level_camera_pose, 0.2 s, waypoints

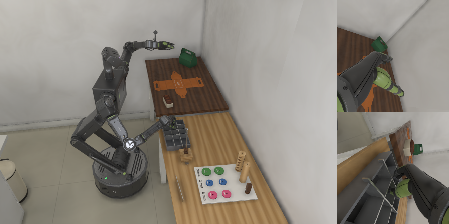R 52 1405 1587, 54 82 16, -24 -4 97, 13, tips 15 33 124, 23 62 125, 6 60 125, -9 39 64, -22 40 56. L 46 990 2127, 97 25 -7, -1 -24 -97, 96, tips 15 12 123, 21 -106 124, 4 -106 125, -13 -107 122, -28 -104 102. Base. Camera 1441, 0 62 78, 100 -1 0
R513851647554582516476496597013t500500500i500500500m500500500r500500500l500500500 L511748782597525493499476403096t500500500i500500500m500500500r500500500l500500500 B500500500

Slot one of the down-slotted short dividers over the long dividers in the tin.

R512845647554582516477496597014i501502500r500500502l501499504 L511747782597524493499476403096
